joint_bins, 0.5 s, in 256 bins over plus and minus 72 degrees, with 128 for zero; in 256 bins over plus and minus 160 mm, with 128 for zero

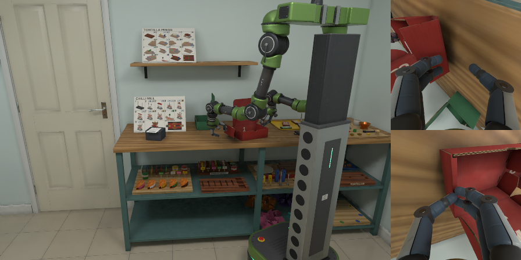R joints -12 0 99 -21 -93 -73, 507 -125 965, 23 35 -91, 0 93 36, 0, tips 0 -7 144, 12 7 146, -12 2 146. L joints 16 7 84 7 -78 -111, 542 235 945, 14 -68 -72, 23 73 -65, 48, tips 0 33 146, 12 -33 146, -12 -32 147. Torso joints 806. Base. Camera -1032 1237 1542, 85 -43 -30, -45 -89 -1

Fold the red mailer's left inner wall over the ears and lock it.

128 128 128 128 128 128 0 128 128 128 128 128 128 128 128 128 121 128 121 141 131 131 98 128 128 128 128 128 128 128 128 128 128 128 128 128
